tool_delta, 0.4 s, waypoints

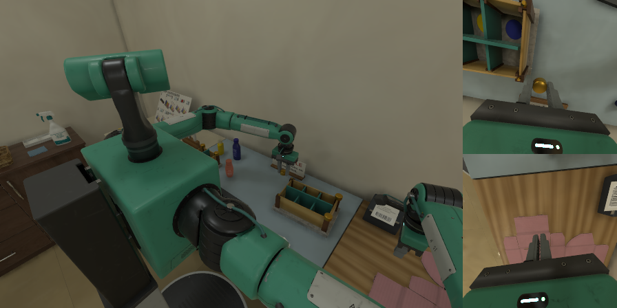R 442 592 337, 0 100 0, 62 -1 78, 4. L 213 657 792, 1 100 1, -78 0 63, 29. Base. Camera 772, -3 56 83, 100 6 0

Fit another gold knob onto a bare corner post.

R500500500500500500503 L502455484500500500472 B500500500
